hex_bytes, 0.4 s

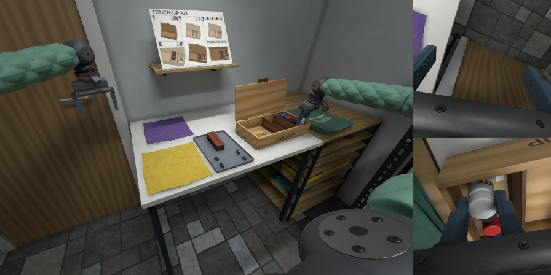R 547 433 864, -9 98 18, -90 0 -44, 33. L -435 275 634, 0 100 0, -82 0 -57, 110. Base. Head -35 32. Camera 522, 0 54 84, 100 0 0

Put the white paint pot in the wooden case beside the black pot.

8007FA86A8107EA81AC1A800800800800800800000800800800800800
